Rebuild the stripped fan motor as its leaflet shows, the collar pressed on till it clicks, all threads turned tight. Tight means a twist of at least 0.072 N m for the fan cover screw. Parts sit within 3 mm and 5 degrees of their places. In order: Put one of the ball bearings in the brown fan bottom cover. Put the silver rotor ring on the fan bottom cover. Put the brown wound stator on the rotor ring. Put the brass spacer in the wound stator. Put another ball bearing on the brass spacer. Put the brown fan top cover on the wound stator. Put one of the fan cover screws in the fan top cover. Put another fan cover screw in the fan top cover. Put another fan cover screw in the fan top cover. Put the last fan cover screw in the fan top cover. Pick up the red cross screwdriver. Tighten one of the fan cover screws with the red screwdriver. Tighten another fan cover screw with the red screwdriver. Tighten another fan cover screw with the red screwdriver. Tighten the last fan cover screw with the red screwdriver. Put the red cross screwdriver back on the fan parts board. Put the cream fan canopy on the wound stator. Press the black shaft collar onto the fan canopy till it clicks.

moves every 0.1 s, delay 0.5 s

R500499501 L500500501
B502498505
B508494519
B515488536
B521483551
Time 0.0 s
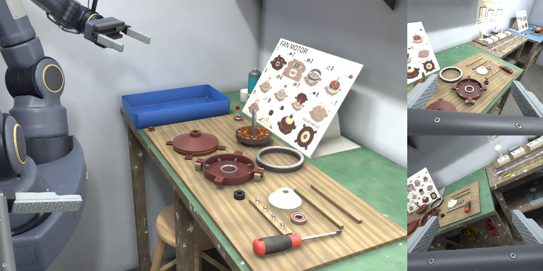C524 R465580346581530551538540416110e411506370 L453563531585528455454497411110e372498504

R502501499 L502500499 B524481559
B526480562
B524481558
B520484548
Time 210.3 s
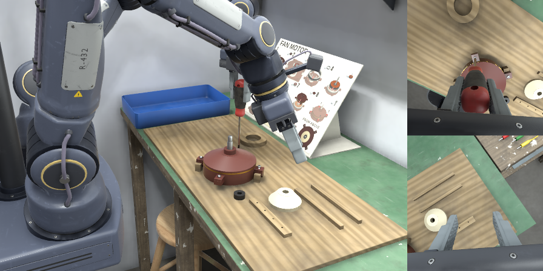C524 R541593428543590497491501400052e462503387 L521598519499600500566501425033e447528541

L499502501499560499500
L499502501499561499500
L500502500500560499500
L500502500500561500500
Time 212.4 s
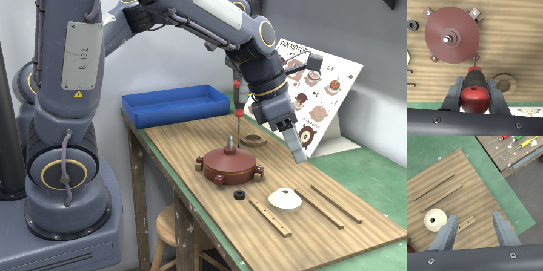C524 R541593428543590496491500400052e462503387 L521598519500600500469500595033e451545553

L499499500500441500500
L499499500500441500500
L499499499500440499500
L499499500500441499500
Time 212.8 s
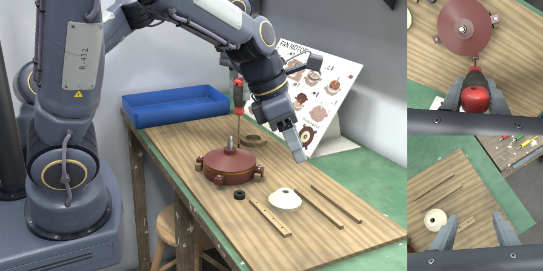C524 R541593428543590496491500400052e462503387 L521597519500600500422500563033e450541552

L498499500500441500500
L499498500499441500500
L499499500499440500500
L499499500500441500500
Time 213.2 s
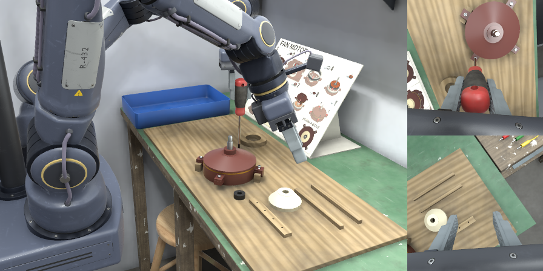C524 R541593428543590496491500400052e462503387 L521597519500600500402500479033e449538550

L499499500500439500500
L499499500500441500500
L499499500500440500500
L499499500500440500500
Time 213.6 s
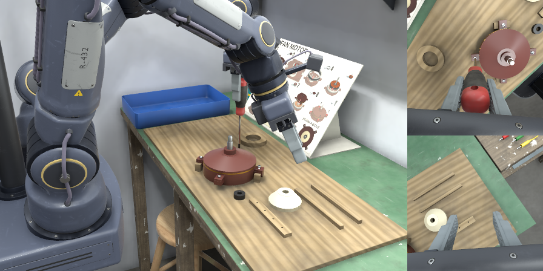C524 R541593428543590496491500400052e462503387 L521597519500600500456500410033e448533547

L499499500500440500500
L498498500500440500500
L499499500500440500500
L499499500500442500500
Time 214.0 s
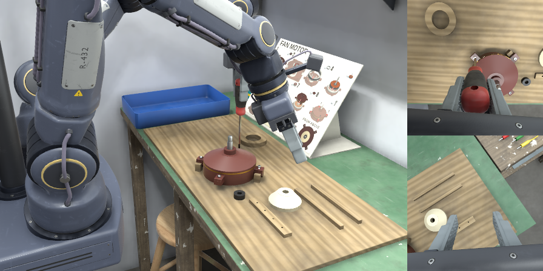C524 R541593428543590496491500400052e462503387 L521597519500600500542500409033e447529543

L499499500500445500500
L499503500500466500500
L498506500500492500500
L498504500500522500500
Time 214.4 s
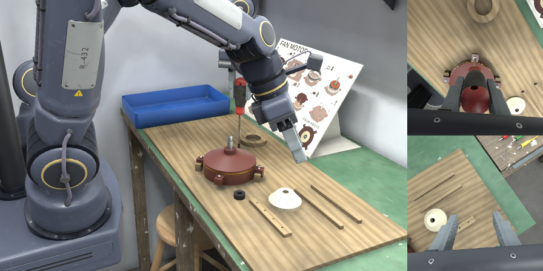C524 R541593428543590496491500400052e462503387 L521597519500600500597500477033e446525539

L499503500500545500500
L499502500500554500500
L499502501500556500500
L499502501500558500500
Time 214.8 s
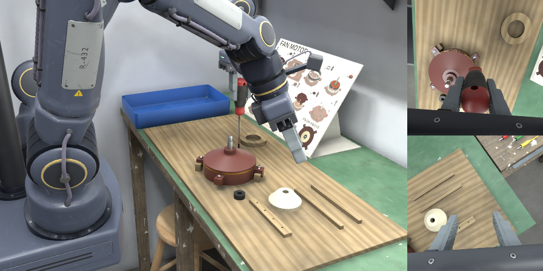C524 R541593428543590496491501400052e462503387 L521598519500600500588500548033e446522535

L499502501500558500500
L499502501500558500500
L499502501500557499500
L499502501500558499500
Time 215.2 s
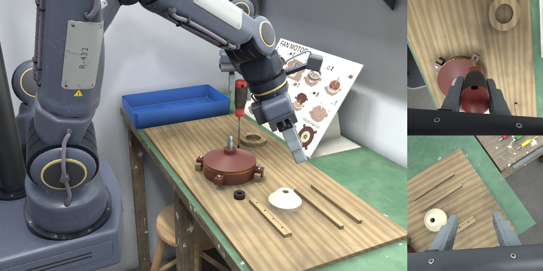C524 R541593428543590497491501400052e462503387 L521598519500600500600500498033e447524538

L499502501500557499500
L500502500500557500500
L500502500500558499500
L499502500500557499500
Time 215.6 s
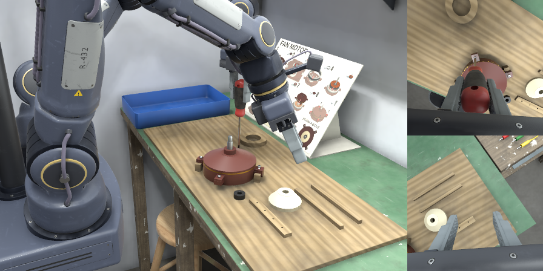C524 R541593428543590497491501400052e462503387 L521598519499600500564501424033e447528542

L499502500500555499500
L500502500500536499500
hold
hold
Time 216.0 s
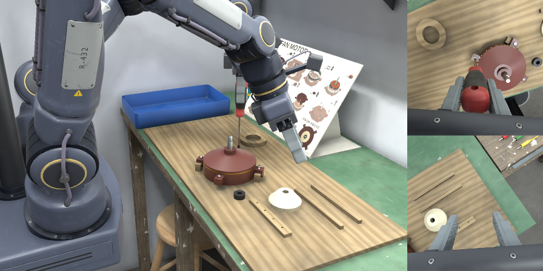C524 R541593428543590496491501400052e462503387 L521598519499600500484500401033e448532546

hold
L499496500
L498491500500499499500
L499487498500481499500
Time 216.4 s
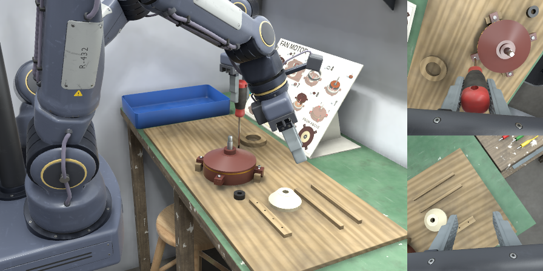C524 R541593428543590496491501400052e462503387 L521598519500600501425500434033e449535549

L500484495500462499500
L502490491500452500500
L504493488500451500500
L506494484500451500500
L507493481500452500500
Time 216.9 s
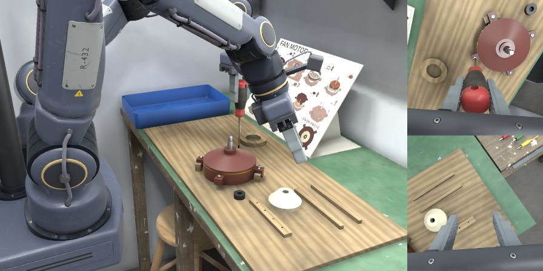C524 R541593428543590496491500400052e462503387 L521598519500600500425500434033e448535549

L507493478500450500500
L508494477500450499500
L508494478500451499500
L508494478499451500500
